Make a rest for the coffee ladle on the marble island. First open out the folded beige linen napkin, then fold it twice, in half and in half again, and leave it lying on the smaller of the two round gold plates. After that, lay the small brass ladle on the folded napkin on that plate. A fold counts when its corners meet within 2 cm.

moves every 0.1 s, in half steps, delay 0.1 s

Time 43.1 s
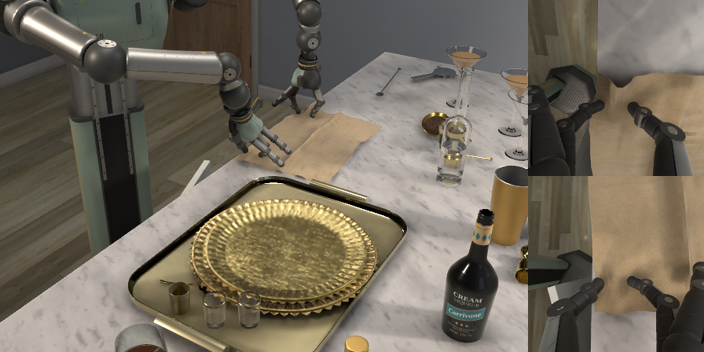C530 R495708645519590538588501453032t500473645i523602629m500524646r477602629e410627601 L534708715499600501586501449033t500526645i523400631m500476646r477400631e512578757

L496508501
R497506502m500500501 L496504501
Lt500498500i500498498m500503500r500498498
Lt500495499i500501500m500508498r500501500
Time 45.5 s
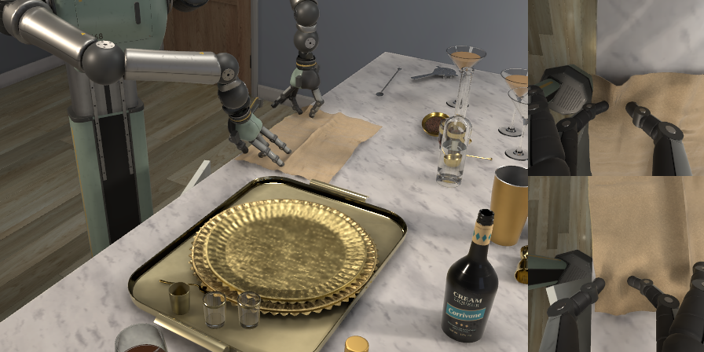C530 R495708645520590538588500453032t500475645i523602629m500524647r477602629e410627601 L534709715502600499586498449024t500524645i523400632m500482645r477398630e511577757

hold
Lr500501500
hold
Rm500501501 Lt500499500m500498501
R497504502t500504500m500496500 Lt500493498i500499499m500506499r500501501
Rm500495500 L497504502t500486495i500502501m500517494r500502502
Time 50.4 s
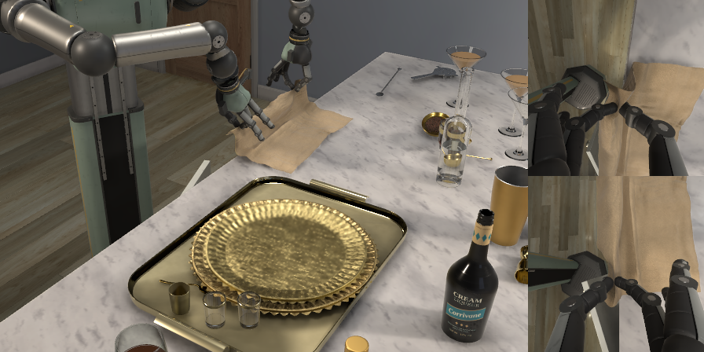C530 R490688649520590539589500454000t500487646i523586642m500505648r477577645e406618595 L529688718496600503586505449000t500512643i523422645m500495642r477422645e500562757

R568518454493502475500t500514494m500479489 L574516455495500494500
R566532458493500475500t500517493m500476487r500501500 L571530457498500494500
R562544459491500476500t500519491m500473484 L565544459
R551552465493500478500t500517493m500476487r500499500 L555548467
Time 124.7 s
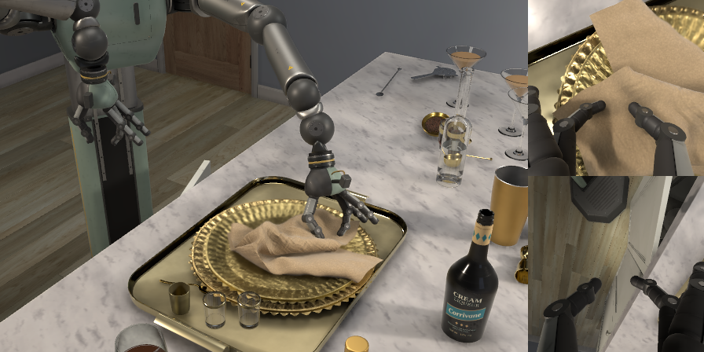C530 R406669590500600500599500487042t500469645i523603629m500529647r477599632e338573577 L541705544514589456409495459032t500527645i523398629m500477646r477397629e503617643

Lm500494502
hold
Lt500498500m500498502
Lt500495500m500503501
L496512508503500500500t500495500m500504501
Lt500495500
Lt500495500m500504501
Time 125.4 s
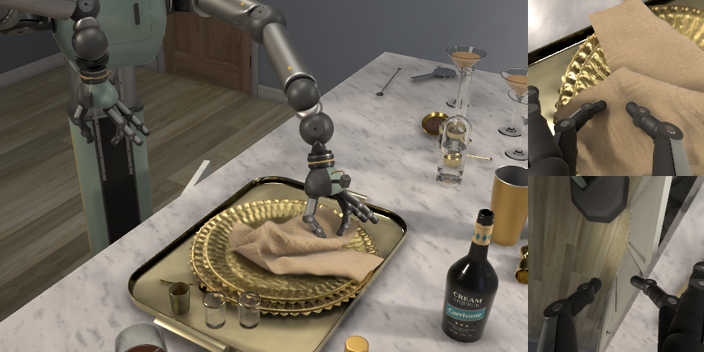C530 R407669590500600500599500487042t500469645i523603629m500529647r477599632e338573577 L541705544515589457409495459026t500523645i523398629m500479646r477397629e503617643

Lt500495500m500504500
Lt500495500m500505500
Lt500495500m500505500
Lt500495500
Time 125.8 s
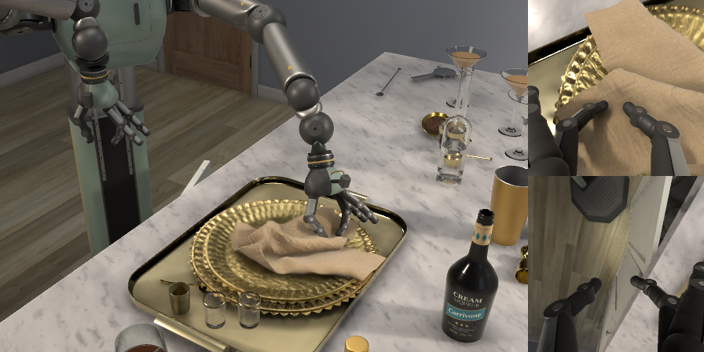C530 R406669590500600500599500487042t500469645i523603629m500529647r477599632e338573577 L540705544515589457409495459018t500518645i523398629m500483646r477397629e503617643

Lt500495500m500504500
Lt500495500m500504500
Lt500495500m500504500
L501512507t500501500m500504500
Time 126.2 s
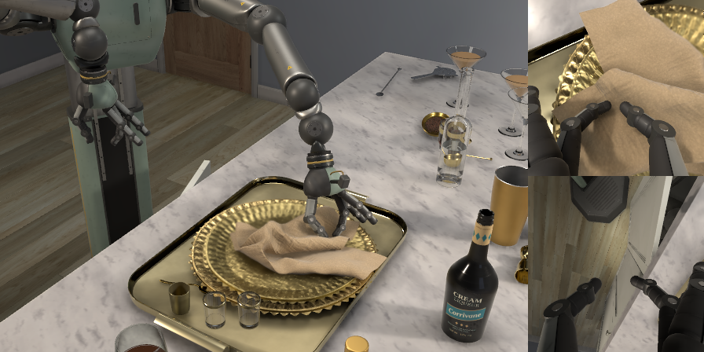C530 R406669590500600500599500487042t500469645i523603629m500529647r477599632e338573577 L540705544514589456409494459009t500513645i523398629m500487646r477397629e503617643

Lt500501500m500504500
Lt500502500m500504500
Lm500504500
Lm500504500
L498510507m500504500
Lm500504500
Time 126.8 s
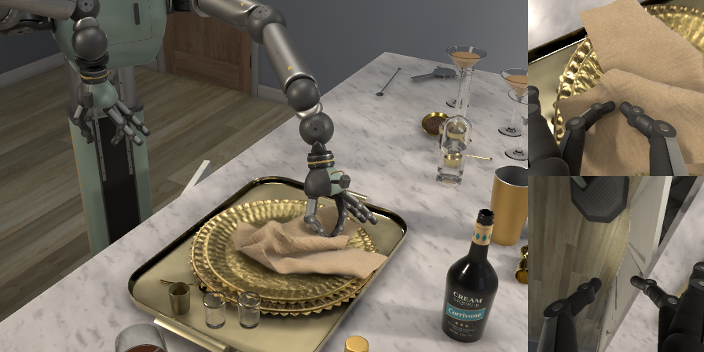C530 R406669590500600500599500487042t500469645i523603629m500529647r477599632e338573577 L540705544514589456409494459004t500515644i523398629m500492646r477397629e503617643

Lt500501501m500504501
Lm500504500
L499508508m500505500
Lt500493497i500502502m500511494r500502502
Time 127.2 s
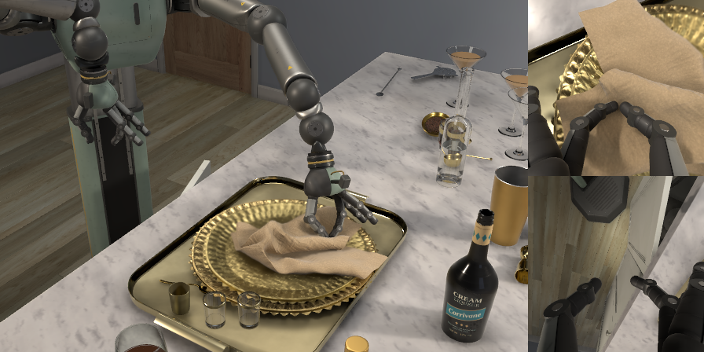C530 R406669590500600500599500487042t500469645i523603629m500529647r477599632e338573577 L540705544514589456409494459000t500515644i523398629m500497647r477397629e503617643

L499506508t500484493i500504504m500522486r500506505
Lt500478490i500506505m500529480r500506505
Li500506505m500527481r500506505
Li500506505r500506505
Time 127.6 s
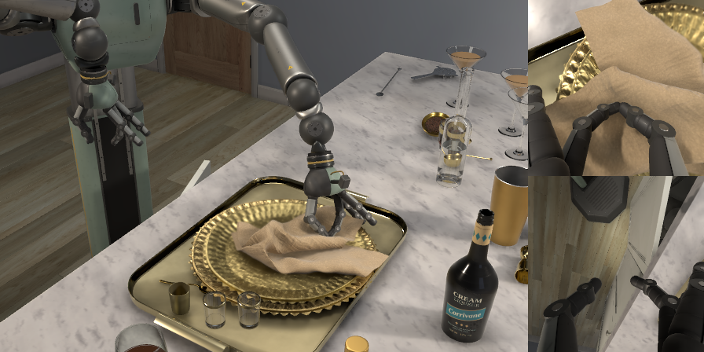C530 R406669589500600500599500487042t500469645i523603629m500529647r477599632e338573577 L540705544514589457409494459000t500512643i523402633m500501645r477402633e504617643

Lt500481491i500506505r500506505
Li500507505r500507505
hold
hold
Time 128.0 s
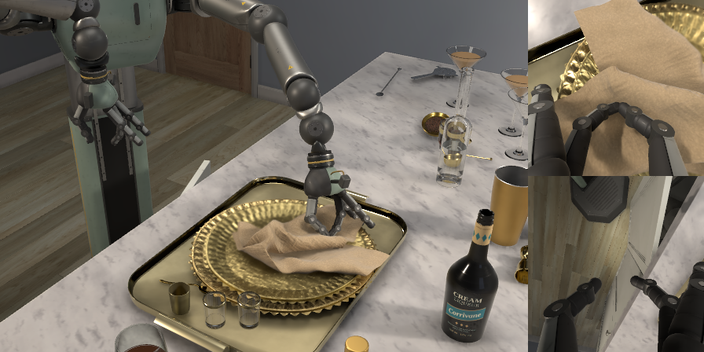C530 R407669590500600500599500487042t500469645i523603629m500529647r477599632e338573577 L540705544514589457409495459000t500512643i523409639m500500645r477406637e504617643

L495504504503502495500t500483492i500499500m500524483r500503502
L494504505506502485500t500492497i500493495m500509493r500498498
L492504503510502477500t500501501i500489491m500492500r500494495
L495504504513500474500t500505502m500486502r500491493
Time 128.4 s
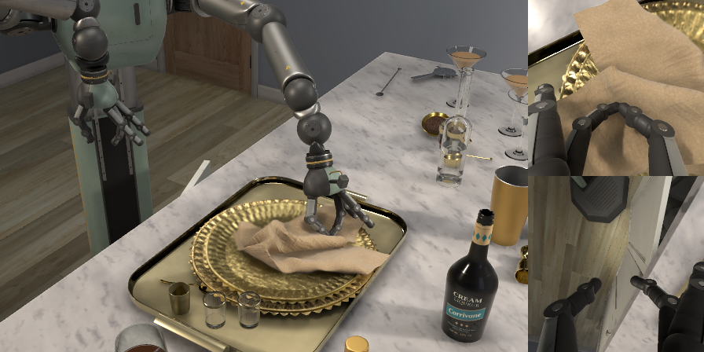C530 R407669590500600500599500487042t500469645i523603629m500529647r477599632e338573577 L540705544520589459409502460000t500511643i523408638m500499645r477407637e502616641

L495504504511500479500t500507502i500491493m500488502r500492493
L492506503506500485500t500508502
L487506503t500508502i500494495
L480506500t500509503r500496496
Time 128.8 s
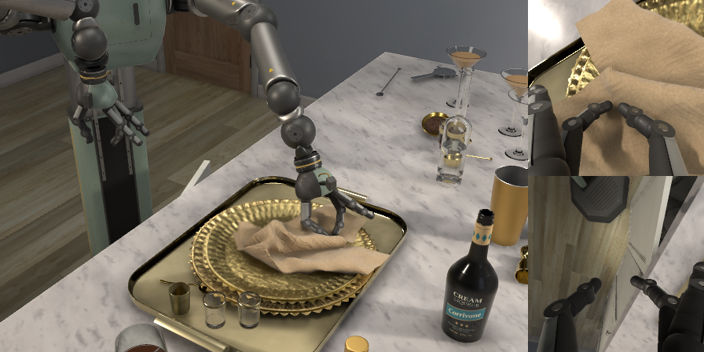C530 R406669589500600500599500487042t500469645i523603629m500529647r477599632e338573577 L539705544532588464410517460008t500512643i523401632m500486647r477401632e498615638

L471508495t500510504i500497497r500496496
L460508491
L454510490t500510504
L451512490t500510504i500497497
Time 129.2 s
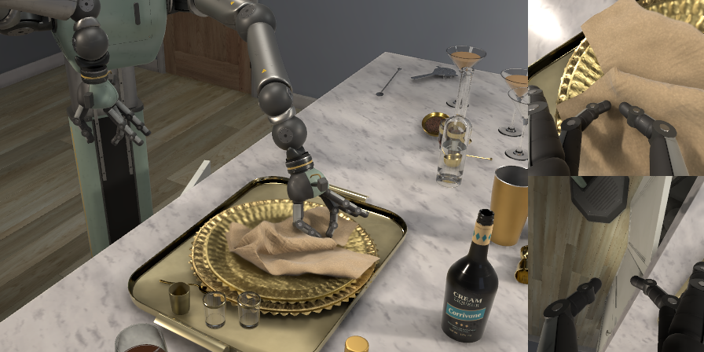C530 R407669590500600500599500487042t500469645i523603629m500529647r477599632e338573577 L533705542532588464410517460011t500514644i523400631m500485647r477401633e495615637

L454512490t500511504
L457514491r500496496
L466514496t500511504
L474514500t500512504
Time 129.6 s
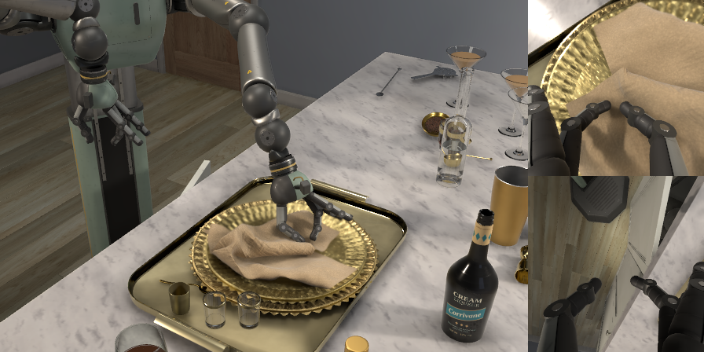C530 R406669590500600500599500487042t500469645i523603629m500529647r477599632e338573577 L525704539532587464410517460011t500515644i523400631m500485647r477402633e491615634

L483514501r500496496
hold
Lt500512504
Lr500496496
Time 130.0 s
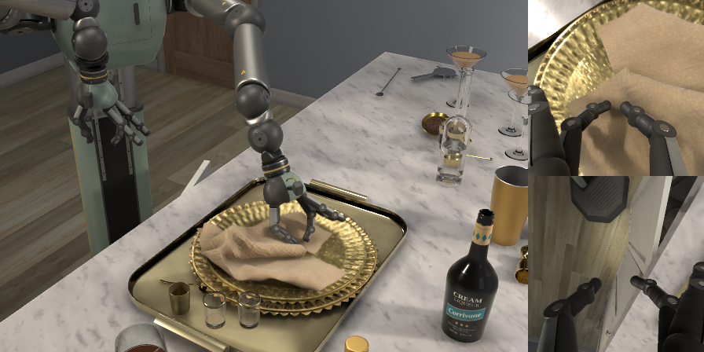C530 R406669590500600500599500487042t500469645i523603629m500529647r477599632e338573577 L523704538532587464410517460012t500516645i523399631m500485647r477402633e491615634

Lt500513504
L495510507t500516503m500497500
L495500507t500520502m500494500
L499492506504502502500t500524501m500491500r500496496
L506484508506502508500t500520500
L517482512506502513500
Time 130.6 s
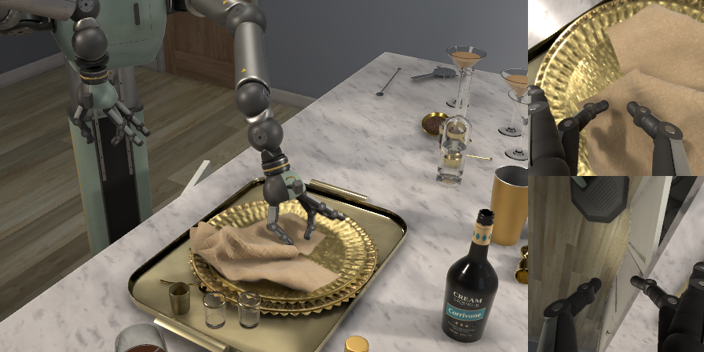C530 R407669589500600500599500487042t500469645i523603629m500529647r477599632e338573577 L523703538530589465409516461036t500532646i523399631m500479647r477402633e491613634

L530484519506502518500t500500499
L538494526508502519500t500490499r500496496
L538506526508502519500t500487499
L526510520506502513500
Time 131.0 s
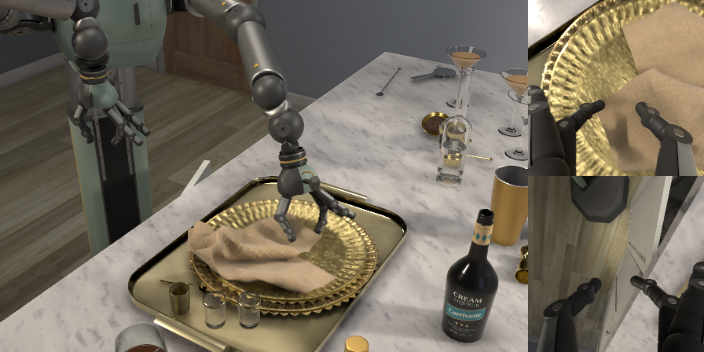C530 R407669590500600500599500487042t500469645i523603629m500529647r477599632e338573577 L530702542517594470407505463041t500534646i523399631m500476647r477403634e487618632

L509510511502502506500
L503514510t500497500e501514502
L500516510r500496497e502512503
L499508508e497512502
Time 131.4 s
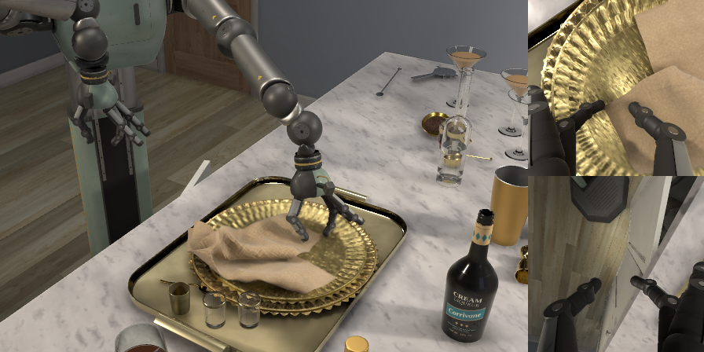C530 R406669589500600500599500487042t500469645i523603629m500529647r477599632e338573577 L532705543513595472407502464034t500527645i523399631m500476647r477402633e485622631

L496506508r500496496
Lt500499500r500496496
Lt500499500
L499506508
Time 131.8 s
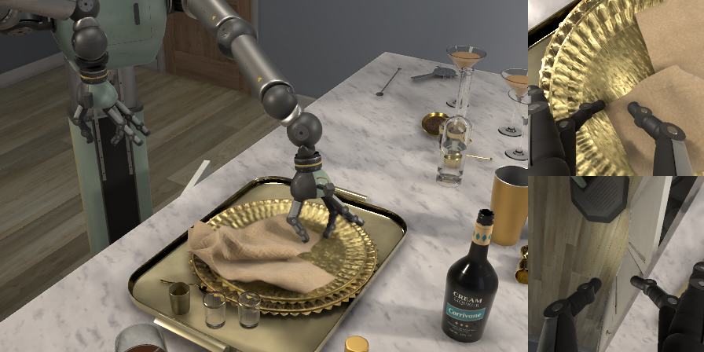C530 R406669589500600500599500487042t500469645i523603629m500529647r477599632e338573577 L532705543513595471407501464033t500526645i523399631m500476647r477401632e485622631

hold
hold
L499510508t500499500r500498498
L499512508r500497497
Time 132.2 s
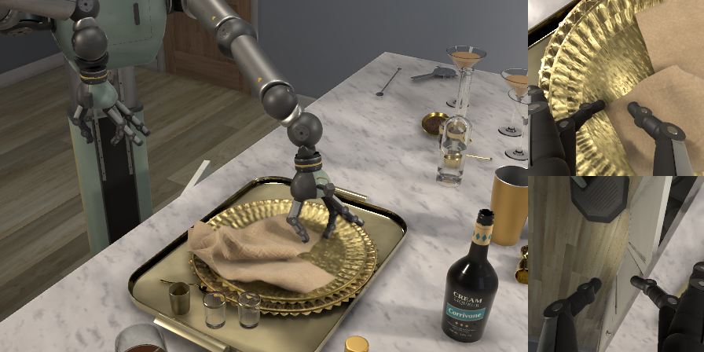C530 R406669590500600500599500487042t500469645i523603629m500529647r477599632e338573577 L532705543512595471407501464032t500526645i523399631m500476647r477401632e485623631

hold
Lr500496496
hold
Lr500495496
Lr500495495
Lr500494494
L500512510r500496496
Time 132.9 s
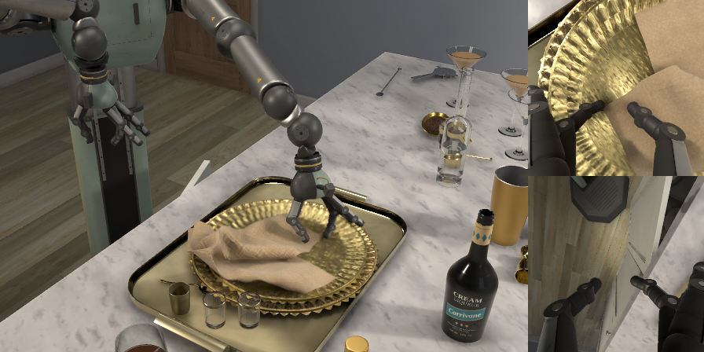C530 R406669590500600500599500487042t500469645i523603629m500529647r477599632e338573577 L532705543512595471407501464032t500526645i523399631m500476647r477399631e485623631

L500514510500500500500
Lr500497497
L500514510501498502500
Lt500499501m500499500
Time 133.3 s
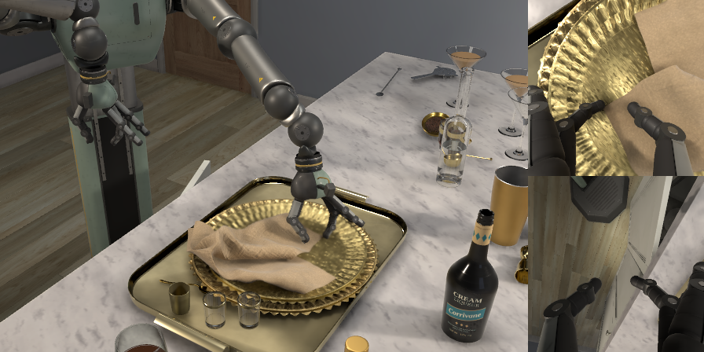C530 R406669590500600500599500487042t500469645i523603629m500529647r477599632e338573577 L532705543511595470407500464032t500526645i523399631m500476646r477399631e485623632

Lm500499500
hold
Lm500499500
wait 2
L499514508500500500500t500500501
hold
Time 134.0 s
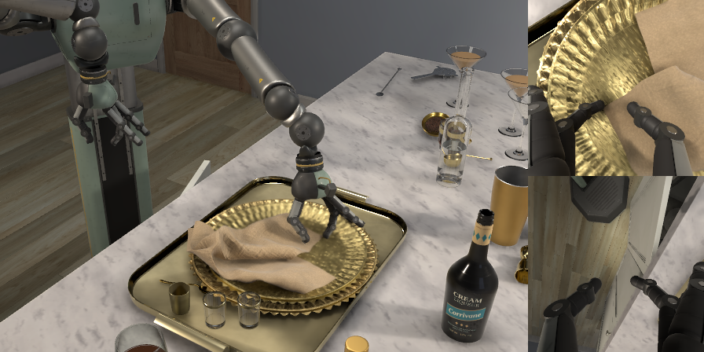C530 R406669590500600500599500487042t500469645i523603629m500529647r477599632e338573577 L532705543510595470407499464032t500525645i523399631m500476646r477399631e485623632

Lm500499501
hold
Lt500501500
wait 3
L497516510
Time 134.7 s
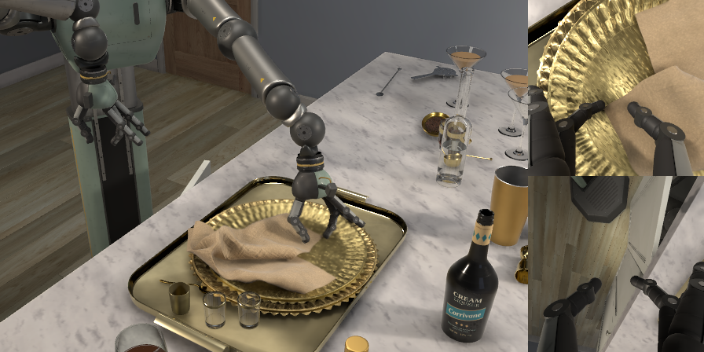C530 R406669590500600500599500487042t500469645i523603629m500529647r477599632e338573577 L533705543510595470407499464032t500526645i523399631m500476646r477399631e485623632

L497516510503500498500m500498501
hold
Lm500497502
hold
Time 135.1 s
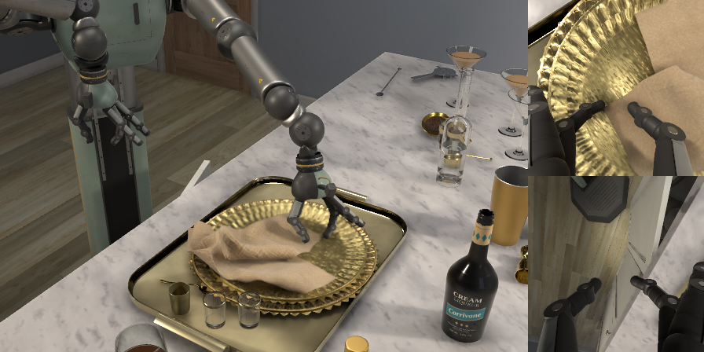C530 R406669590500600500599500487042t500469645i523603629m500529647r477599632e338573577 L532705543511595470407500464032t500526645i523399631m500476646r477399631e485624632

L497516510t500500501
hold
Lm500496501
L497516510502500499500
L497516510500500497500
hold
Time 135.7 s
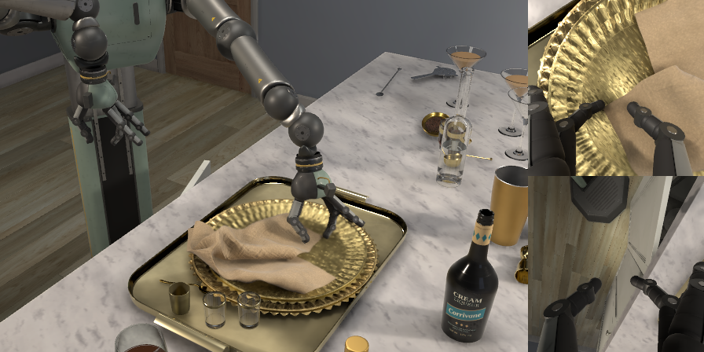C530 R406669590500600500599500487042t500469645i523603629m500529647r477599632e338573577 L532705543512595470407500464032t500525645i523399630m500476647r477399631e485623632

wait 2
Lt500497500i500499499m500503500r500498498
L499514508t500495500m500505500
hold
Lt500495500i500498498m500505500
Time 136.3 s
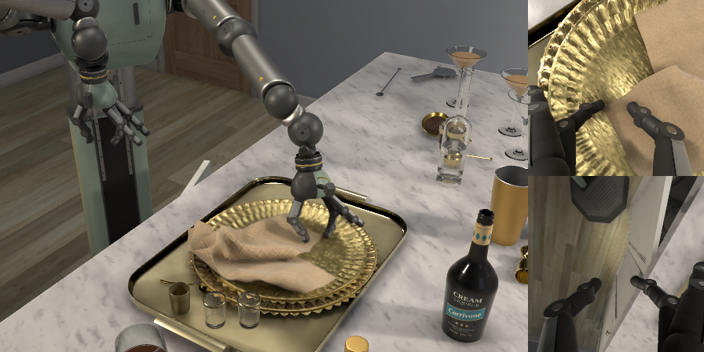C530 R406669590500600500599500487042t500469645i523603629m500529647r477599632e338573577 L532705543512595470407500464029t500525645i523400631m500478647r477400631e485623632

Lt500495500m500505500
L501514512502498499500t500495500m500505500
Lt500495500m500505500
Lt500495500m500505500
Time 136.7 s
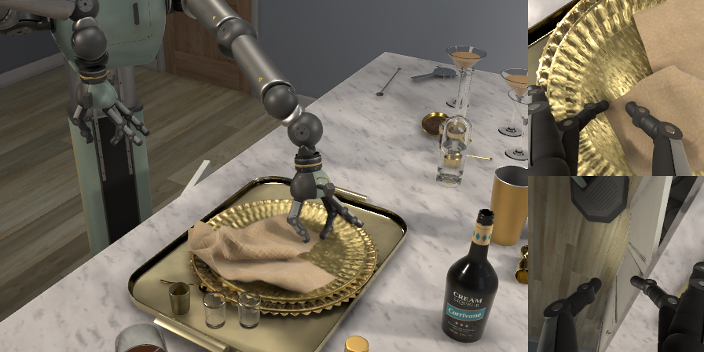C530 R406669590500600500599500487042t500469645i523603629m500529647r477599632e338573577 L532705543511595470407500464022t500523645i523400632m500483647r477399631e485623632

Lt500494500m500505500
Lm500505500
Lt500494500m500505500r500498498
Lt500494500m500506500
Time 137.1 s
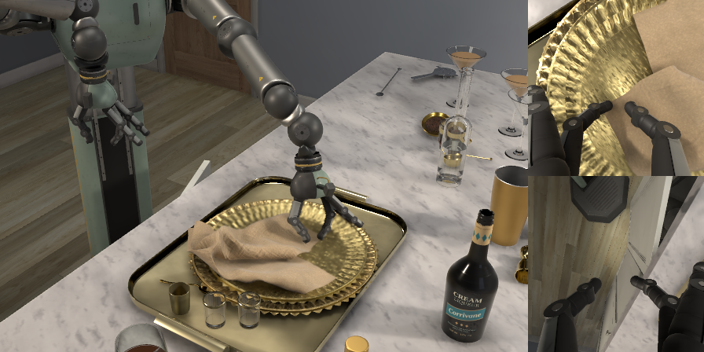C530 R406669590500600500599500487042t500469645i523603629m500529647r477599632e338573577 L532705543511595470407500464015t500521646i523400632m500489647r477399631e485623632

Lt500493500m500506500
Lt500493499m500506500
Lt500493499m500506500
Lt500493499m500505499
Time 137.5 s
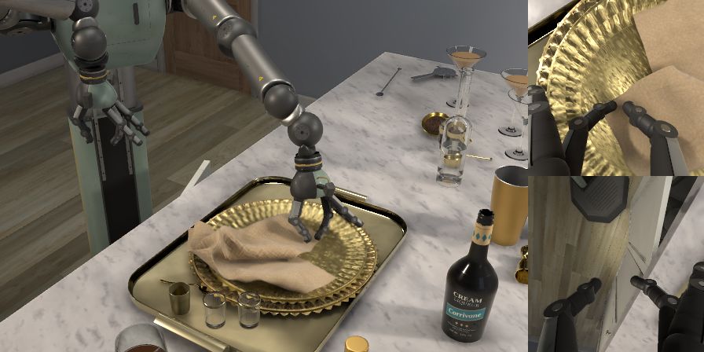C530 R406669590500600500599500487042t500469645i523603629m500529647r477599632e338573577 L532705543511595470407500464005t500518646i523400632m500496647r477399631e485623632

hold
Lt500494500m500502500
Lt500494500
L501514512t500496500i500496497m500491500
L503510510t500500499m500488499
L503506510t500505499i500498498m500486500
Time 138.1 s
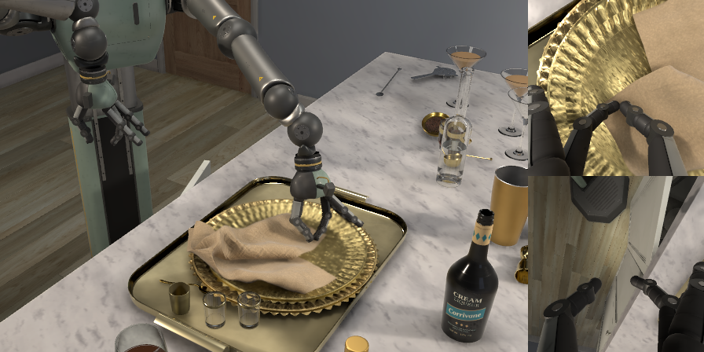C530 R406669590500600500599500487042t500469645i523603629m500529647r477599632e338573577 L532705543511595470407500464001t500514646i523399630m500495647r477399631e485623632

L499504508500498503500t500510499m500486500r500496496
L495500507t500514499m500487500r500496497
L488500504t500515499m500488500
L484500502t500513499m500489500r500499499
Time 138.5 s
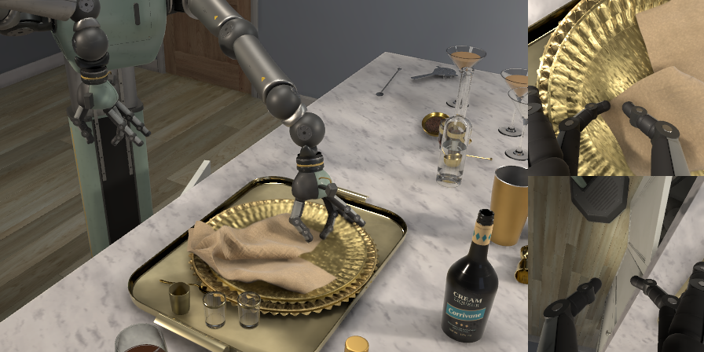C530 R407669589500600500599500487042t500469645i523603629m500529647r477599632e338573577 L532705543510595470407498463024t500523644i523397629m500481646r477398630e486622632

L485500504t500503501m500491501
L488502504t500498501
L494504505
L496508508
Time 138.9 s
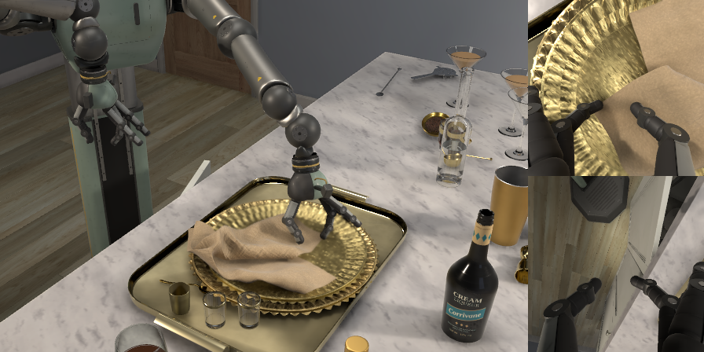C530 R406669589500600500599500487042t500469645i523603629m500529647r477599632e338573577 L530705542511595470407499463039t500529645i523397629m500473646r477395627e484622631

L498512507t500495499i500501501m500507499r500503503
L498514507t500487496i500506505m500520494r500506505
L496516508t500480493m500531488r500506506
Lt500483495i500506505m500523492
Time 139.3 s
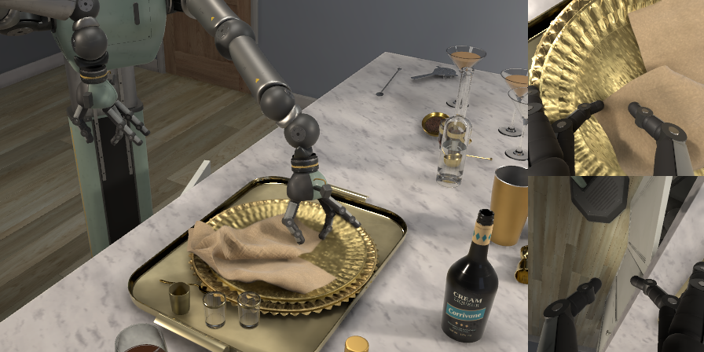C530 R406669590500600500599500487042t500469645i523603629m500529647r477599632e338573577 L530706542511595470407499463021t500523643i523400632m500484643r477395627e484623631

Lt500508503i500496496m500485506r500503503
Lt500516506
L498508507498500504500t500519506r500505505
Lt500519505m500489503r500505504
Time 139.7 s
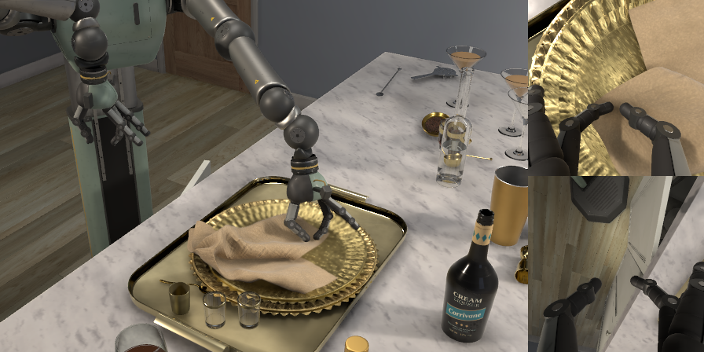C530 R406669590500600500599500487042t500469645i523603629m500529647r477599632e338573577 L530706542512595470407500463018t500519642i523399630m500483645r477395627e484623631

L496514508t500516504m500491502r500505504
Lt500514503m500492502r500505504
Lm500493502
Lm500494502r500505504
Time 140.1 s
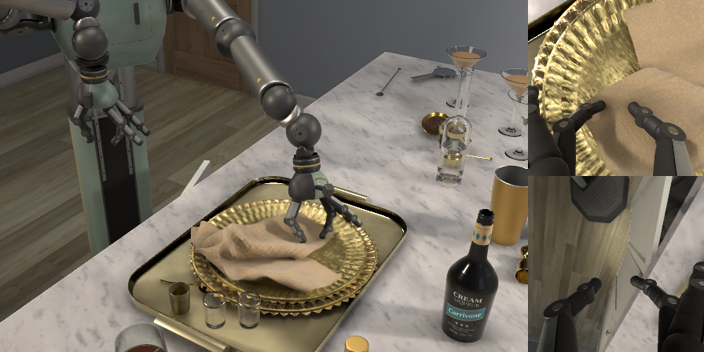C530 R406669590500600500599500487042t500469645i523603629m500529647r477599632e338573577 L531705542511595469407498462034t500528645i523398629m500476646r477397628e484623631

Lm500494502
Lt500507501
L492516506t500506501r500505505
L492514506500500503500t500504501m500494501
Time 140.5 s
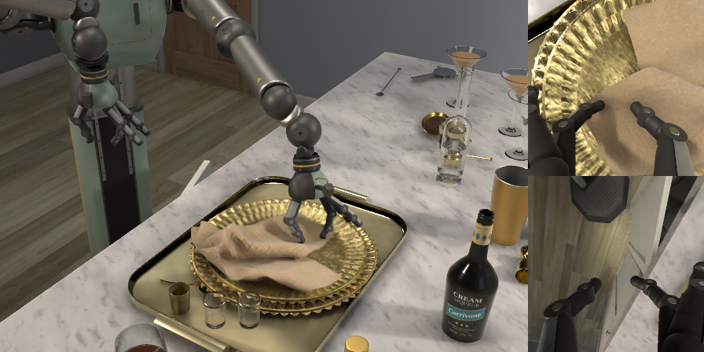C530 R406669590500600500599500487042t500469645i523603629m500529647r477599632e338573577 L531705542511595469407498462038t500531646i523398629m500476646r477397628e484623631

L492514506499500506500t500503501
Lt500500501m500494502
L493514508500502503500t500498500m500495502
Lt500497500
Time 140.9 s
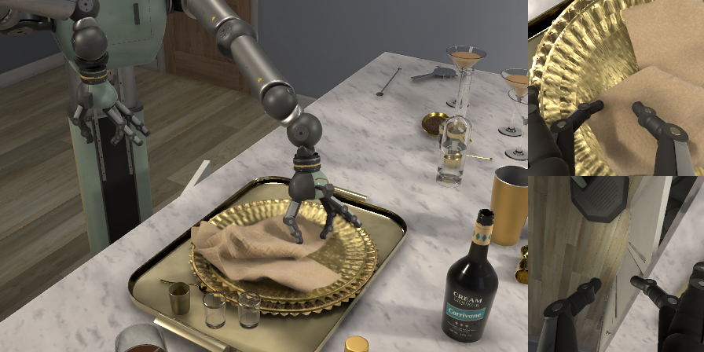C530 R406669590500600500599500487042t500469645i523603629m500529647r477599632e338573577 L530705542510595469407497462041t500533646i523398629m500474646r477395627e485623631

L495514507t500497499
Lt500496499m500496502
Lt500495499r500507506
L495514507500500503500
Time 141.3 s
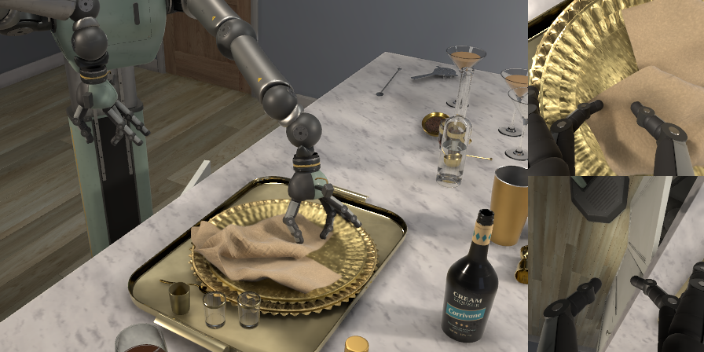C530 R406669590500600500599500487042t500469645i523603629m500529647r477599632e338573577 L530705542510595469407497463038t500530646i523398629m500474646r477395627e485623631

L495512507501500502500t500495499m500503500r500504504
L493512508500500500500t500494498i500502502m500507499r500507506
Li500504503r500506505
Li500505504r500506506
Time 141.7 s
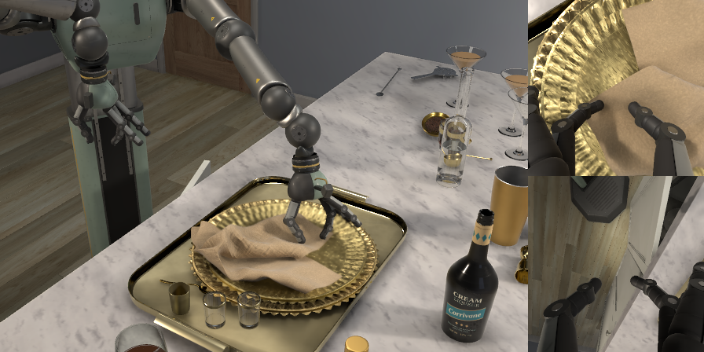C530 R406669589500600500599500487042t500469645i523603629m500529647r477599632e338573577 L530705542511595470407499462031t500526645i523399630m500478646r477396627e485623631

Lt500497500i500505504m500502500r500506505
Li500502502m500500501
Lt500499501i500502502m500499501
hold
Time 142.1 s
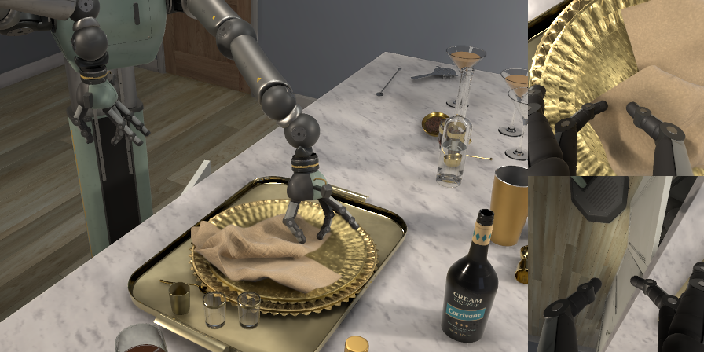C530 R406669590500600500599500487042t500469645i523603629m500529647r477599632e338573577 L530705542511595470407499463026t500524645i523403634m500481646r477395627e485623631

Lr500505505
L496510508500500503500i500499499r500505504
Lt500499500i500497498r500506505
L498510507500500503500r500504504
Li500497498
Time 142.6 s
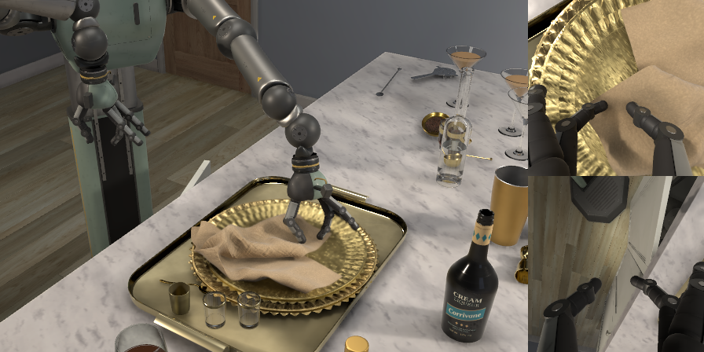C530 R406669590500600500599500487042t500469645i523603629m500529647r477599632e338573577 L530705542511595470407499463026t500524645i523402633m500480646r477396628e484623631

hold
Lr500503503
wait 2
Lt500494499m500506499
Lt500487496i500502502m500517494r500506505
